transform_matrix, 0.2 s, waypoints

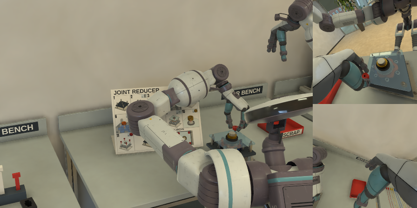R 720 -221 459, 0 0 -100, 100 0 0, 119, tips 21 -13 152, 30 130 154, 6 130 155. L 666 -42 132, -4 0 -100, 63 77 -2, 21, tips 23 -37 154, 34 -78 155, 9 -78 154. Base. Camera -960 575 959, 91 -14 -39, -14 -99 2
right matrix: 0.000 1.000 0.003 0.720 1.000 0.000 -0.001 -0.221 -0.001 0.003 -1.000 0.459; gripper: 0.119; thumb: 0.021 -0.013 0.152; index: 0.030 0.130 0.154; middle: 0.006 0.130 0.155
left matrix: -0.773 0.634 -0.036 0.666 0.634 0.773 -0.002 -0.042 0.027 -0.025 -0.999 0.132; gripper: 0.021; thumb: 0.023 -0.037 0.154; index: 0.034 -0.078 0.155; middle: 0.009 -0.078 0.154
base: 0.000 0.000 0.000

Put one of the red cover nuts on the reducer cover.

right matrix: 0.000 1.000 0.004 0.720 1.000 0.000 -0.001 -0.221 -0.001 0.004 -1.000 0.459
left matrix: -0.775 0.631 -0.041 0.666 0.631 0.775 0.011 -0.041 0.038 -0.017 -0.999 0.133; gripper: 0.022; thumb: 0.023 -0.037 0.153; index: 0.033 -0.080 0.155; middle: 0.009 -0.080 0.154
